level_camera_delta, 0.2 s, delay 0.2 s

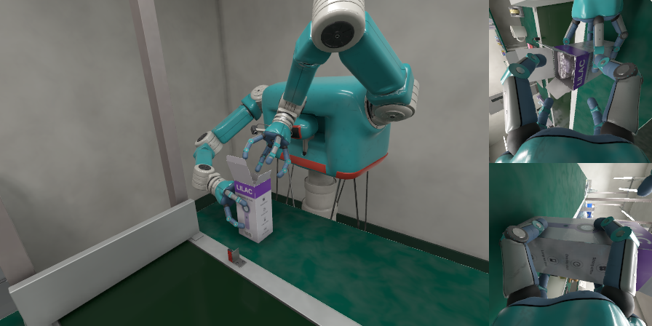R -7 359 605, 71 21 -67, -38 -69 -62, 90, tips 0 -51 123, 51 0 123, 0 53 123, -53 0 123. L 33 243 634, -48 67 -57, -25 52 82, 92, tips 0 52 123, 52 0 123, 0 -53 123, -52 0 124. Base. Camera 435, -3 35 94, 100 7 0

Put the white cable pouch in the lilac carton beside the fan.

R500501500500500500485t500511500i484496499m499485499r517496500 L506487495512500489501t500500500i500500500m500501500r500500500 B500500500
